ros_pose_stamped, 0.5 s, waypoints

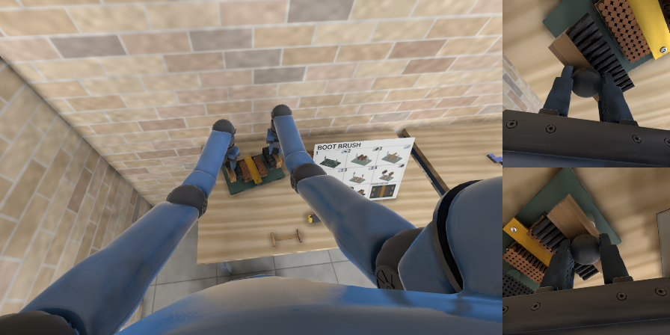R 669 -242 127, -1 1 -100, -31 -95 0, 34. L 633 -15 126, 0 0 -100, -61 -79 0, 35. Base. Head -11 56. Camera 101 -14 879, 55 -11 -83, -19 -98 0
right_pose: {position: {x: 0.6694, y: -0.2420, z: 0.1268}, orientation: {x: -0.988, y: 0.155, z: 0.003, w: 0.002}}
right_gripper: {position: 0.0339}
left_pose: {position: {x: 0.6329, y: -0.0151, z: 0.1264}, orientation: {x: 0.946, y: -0.324, z: 0.000, w: 0.000}}
left_gripper: {position: 0.0347}
base: {forward: 0.0000, left: 0.0000, turn_left: 0.000}
head: {pan: -0.193, tilt: 0.977}

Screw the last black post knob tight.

right_pose: {position: {x: 0.6698, y: -0.2428, z: 0.1272}, orientation: {x: -0.800, y: 0.599, z: 0.003, w: -0.001}}
right_gripper: {position: 0.0009}
left_pose: {position: {x: 0.6323, y: -0.0148, z: 0.1271}, orientation: {x: 0.684, y: -0.729, z: 0.000, w: 0.000}}
left_gripper: {position: 0.0000}
base: {forward: 0.0001, left: 0.0001, turn_left: 0.000}
head: {pan: -0.191, tilt: 0.977}
